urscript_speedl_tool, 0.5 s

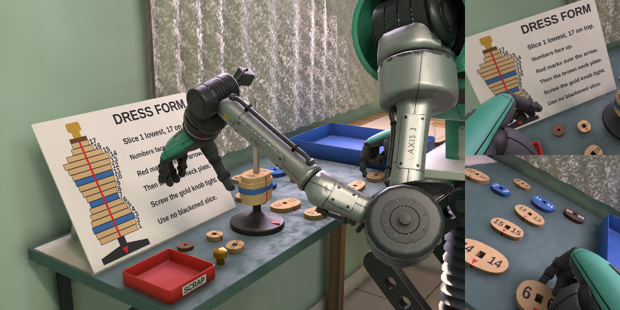R 373 480 1491, -13 96 -23, -86 1 51, 28, tips 15 16 124, 15 75 125, 6 43 74, -10 40 66, -21 39 60. L -60 323 996, 24 92 30, 79 0 -62, 96, tips 15 12 123, 21 -106 124, 4 -106 125, -13 -107 122, -28 -104 102. Camera 496, -1 27 96, 100 2 0

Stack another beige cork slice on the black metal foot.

speedl(in_tool([0.003, 0.000, -0.007, 0.00, 0.00, 0.00]), a=5) # right
rq_move(226) # right
set_thumb([0.002, 0.021, -0.004]) # right
set_index([0.002, -0.022, -0.004]) # right
set_middle([0.000, 0.000, -0.005]) # right
set_ring([0.000, 0.000, -0.005]) # right
set_little([0.002, 0.000, -0.005]) # right
speedl(in_tool([0.000, 0.000, 0.000, 0.00, 0.00, 0.00]), a=5) # left
rq_move(0) # left
set_thumb([0.000, 0.000, 0.000]) # left
set_index([0.000, 0.000, 0.000]) # left
set_middle([0.000, 0.000, 0.000]) # left
set_ring([0.000, 0.000, 0.000]) # left
set_little([0.000, 0.000, 0.000]) # left
